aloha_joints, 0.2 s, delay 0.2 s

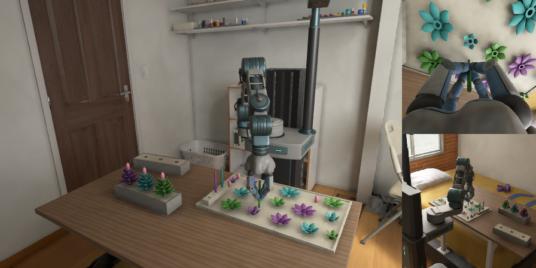R joints 16 -47 33 100 0 47 -39, 569 165 69, 0 0 -100, 34 94 0, 4, tips 0 -11 157, 11 0 157, 0 11 157, -11 0 157. Torso joints 585. Base. Camera 1450 539 601, -78 -55 -30, -57 82 -4
[0.285, -0.828, 0.571, 1.741, -0.004, 0.826, -0.673, 0.02, 0.000, -0.011, 0.157, 0.011, 0.000, 0.157, 0.000, 0.011, 0.157, -0.011, 0.000, 0.157, 0.585, 0.000, 0.000, 0.000]

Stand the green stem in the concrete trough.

[0.284, -0.827, 0.552, 1.740, -0.004, 0.845, -0.673, 0.00, 0.000, -0.002, 0.152, -0.003, 0.000, 0.149, 0.000, -0.003, 0.149, 0.003, 0.000, 0.149, 0.585, 0.000, 0.000, 0.000]
